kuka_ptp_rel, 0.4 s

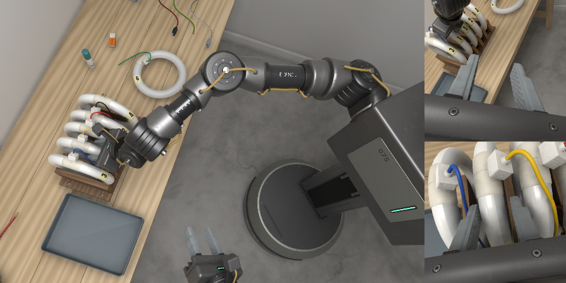R joints 101 28 -113 56 -64 -24 -19, 774 -455 195, 52 -48 -71, -69 -72 -2, 38. L joints 100 8 -79 59 -54 38 -150, 620 -103 364, -10 -85 -52, -78 39 -49, 42. Torso joints 753. Camera 671 -91 1141, -22 -24 -95, -89 46 9

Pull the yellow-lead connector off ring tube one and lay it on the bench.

R: PTP_REL {A1 0.05, A2 -0.08, A3 0.04, A4 -0.05, A5 -0.12, A6 -0.02, A7 0.04}
R: GRIP(0.0)
L: PTP_REL {A1 -0.01, A2 0.06, A3 0.05, A4 0.10, A5 0.00, A6 -0.02, A7 0.01}
